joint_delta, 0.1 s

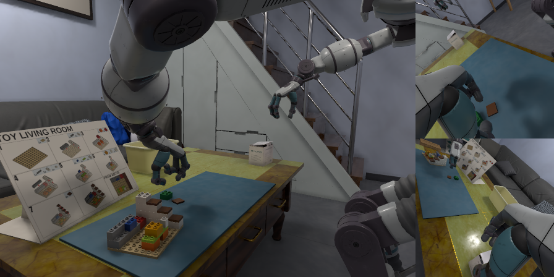R joints 80 97 -68 119 105 -34 -36, 543 -459 275, 0 0 -100, 70 71 0, 50, tips 22 23 153, 30 93 155, 6 93 154. L joints 98 55 -92 91 111 -50 -78, 670 239 88, 4 1 -100, 11 99 2, 26, tips 24 -26 134, 25 -90 135, 9 -55 93. Torso joints 288. Camera 105 865 369, 55 -82 -16, -83 -56 1

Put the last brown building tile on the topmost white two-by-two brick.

R500500499500502501498499t500500500i500500500m500500500 L495449503450516461459501t500500499i500500500m500500500
